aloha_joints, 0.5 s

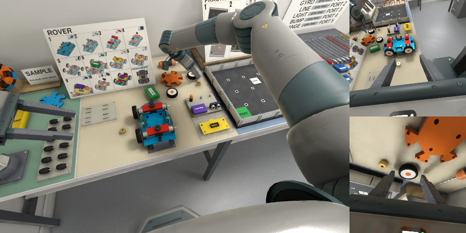R joints 92 18 -123 63 -105 80 -57, 789 -312 25, 18 -54 -82, 95 31 0, 76. L joints 75 74 -79 124 -51 51 -58, 463 201 195, 0 -82 -57, -100 0 0, 70. Torso joints 656. Base. Camera 127 -19 587, 57 -17 -80, -27 -96 0
[1.310, 1.297, -1.385, 2.156, -0.898, 0.893, -1.012, 0.55, 1.610, 0.313, -2.140, 1.102, -1.831, 1.388, -0.991, 0.60, 0.656, 0.000, 0.000, 0.000]

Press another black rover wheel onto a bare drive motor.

[1.310, 1.298, -1.385, 2.156, -0.897, 0.893, -1.013, 0.55, 1.595, 0.308, -2.142, 1.088, -1.837, 1.377, -0.989, 0.60, 0.656, 0.000, 0.000, 0.000]
